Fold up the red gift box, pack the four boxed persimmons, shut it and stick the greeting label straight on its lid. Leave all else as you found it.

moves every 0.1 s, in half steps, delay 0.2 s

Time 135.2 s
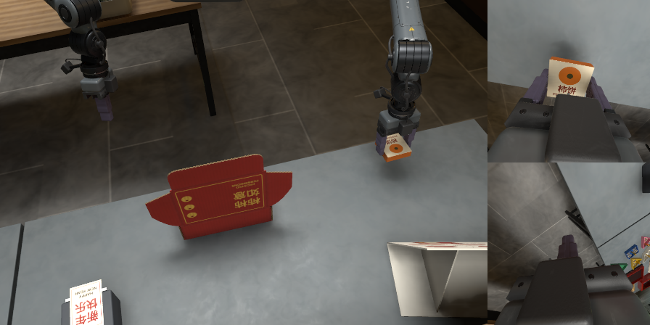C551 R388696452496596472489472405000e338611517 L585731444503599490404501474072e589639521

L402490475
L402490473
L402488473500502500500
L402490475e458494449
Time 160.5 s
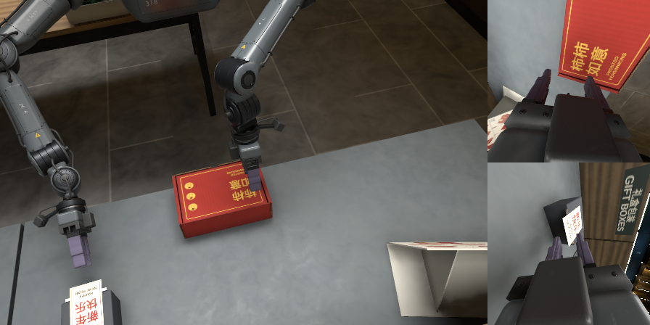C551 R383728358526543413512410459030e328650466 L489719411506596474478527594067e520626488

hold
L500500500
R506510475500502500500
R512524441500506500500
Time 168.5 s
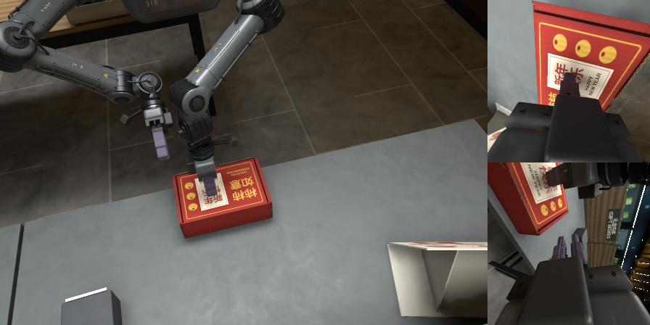C551 R426714430521542412510409459013e348636456 L459733412507596473478528593000e498638483

R461478482e454492512 L499494504
R433462470e393492536 L497486514
R430462467e372508556 L487488536
R445470472e387524561 L485500552
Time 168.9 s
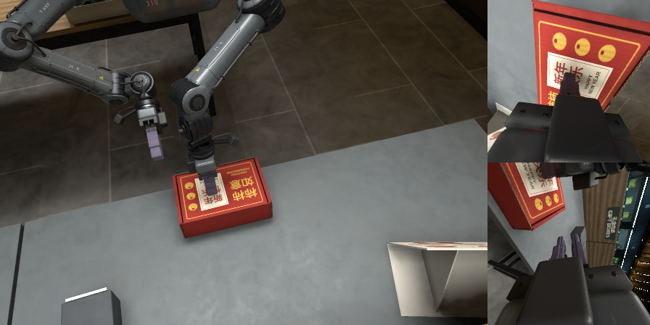C551 R421711427521542412510409459023e346637457 L459732413507596473478527594000e498637483

R472484487e437518538 L495514540
R491494496e482506514 L498520518
Re500498500 L501514502
L500508500
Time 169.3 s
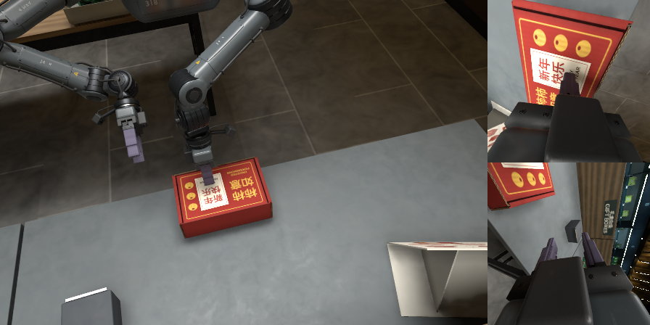C551 R411706423521543412510409459050e323640468 L456733422507596473478528593000e503636483

hold
R500500500
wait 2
L508466510
L520426519500500500540
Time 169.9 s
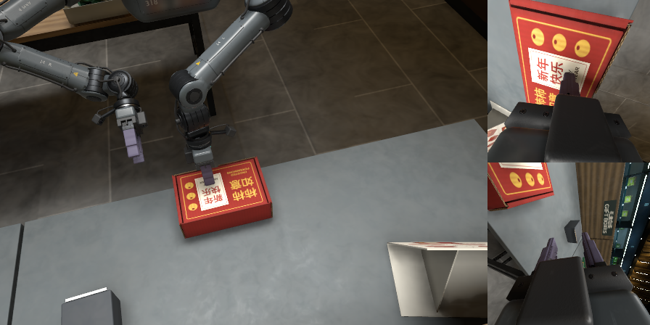C551 R411706423522542412510409459050e323640468 L456734422507596473478528593000e503636483

L546420523500500500540
L572438527500500500540
L587454531500500500540e589462534
L593464533500500500540e587466539
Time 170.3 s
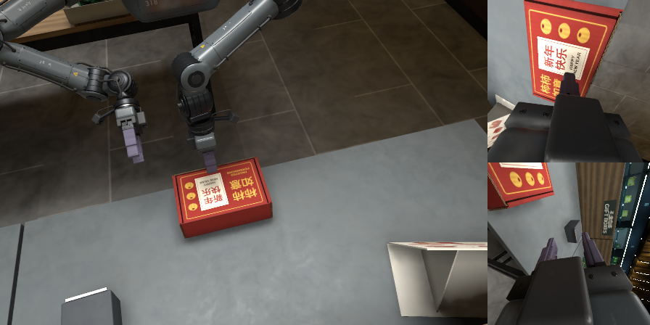C551 R411706423522542412510409459050e323640468 L461722425507596473478528593000e511629485

L593468531502500500540e586474545
L590468530502500500531e579480548
L580472527e567480547
L565478522
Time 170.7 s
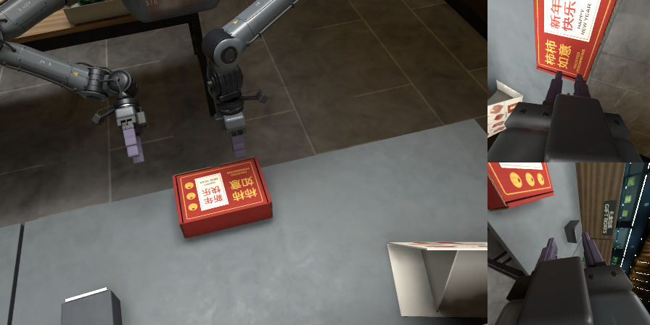C551 R411706423522542412510409459050e323640468 L481713432507596473477528593033e530621494

L535488510
L510496502
L500500500
hold
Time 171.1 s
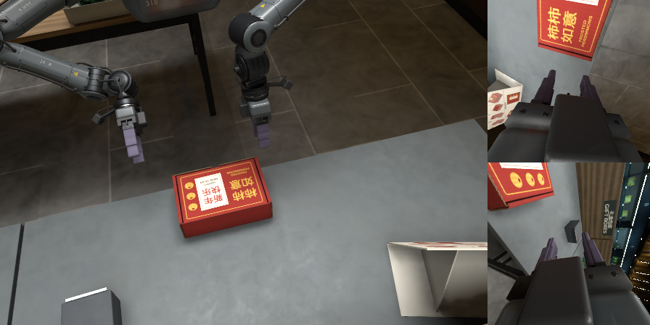C551 R411706423522542412510409459050e323640468 L495708437507596473477528593050e542618502

hold
hold
hold
hold
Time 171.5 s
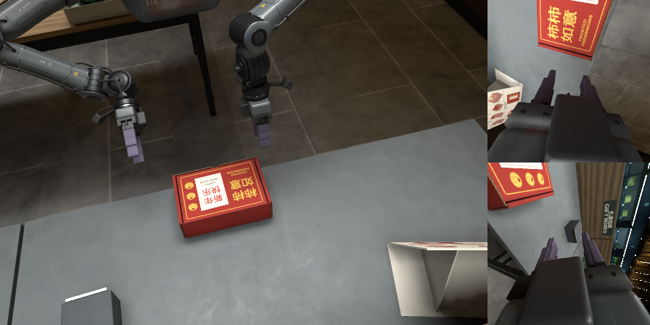C551 R411706423521542412510409459050e323640468 L495708437507596473477527593050e542618502

hold
hold
hold
hold
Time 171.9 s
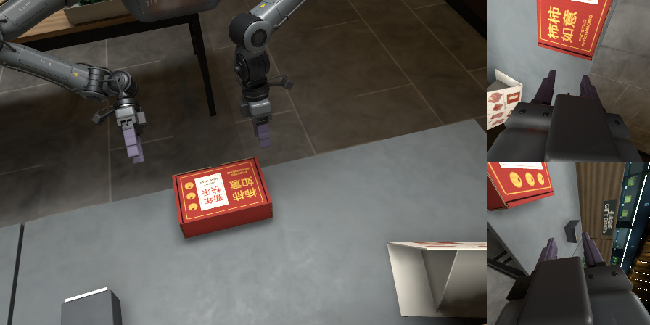C551 R411706423521542412510409459050e323640468 L495708437507596473477527593050e542618502

hold
hold
hold
hold
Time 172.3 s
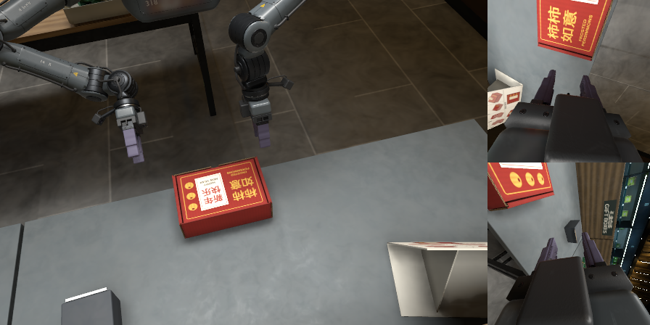C551 R411706423521542412510409459050e323640468 L495708437507596473477527593050e542618502

done
